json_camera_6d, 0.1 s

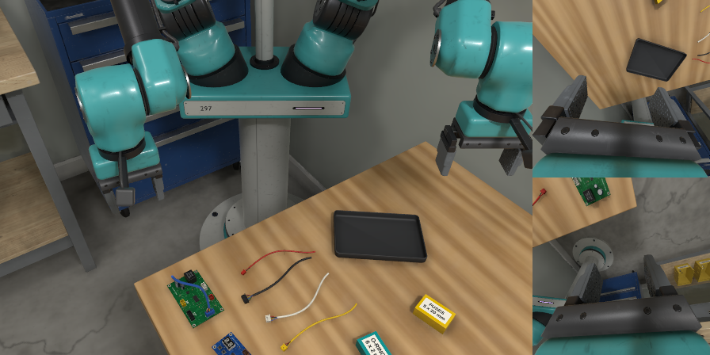R -217 28 767, 0 73 69, -91 28 -30, 64. L 336 -24 741, 0 73 69, -100 0 0, 94. Camera 1528, 0 -73 -69
{"right": {"position": [-0.217, 0.028, 0.767], "rotation": [0.416, 0.627, -0.659, -0.910, 0.284, -0.303], "gripper": 0.064}, "left": {"position": [0.336, -0.024, 0.741], "rotation": [0.004, 0.685, -0.728, -1.000, 0.002, -0.003], "gripper": 0.094}}

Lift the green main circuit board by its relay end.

{"right": {"position": [-0.191, 0.071, 0.776], "rotation": [0.523, 0.582, -0.623, -0.852, 0.355, -0.385], "gripper": 0.064}, "left": {"position": [0.336, -0.024, 0.741], "rotation": [0.004, 0.685, -0.728, -1.000, 0.002, -0.003], "gripper": 0.094}}
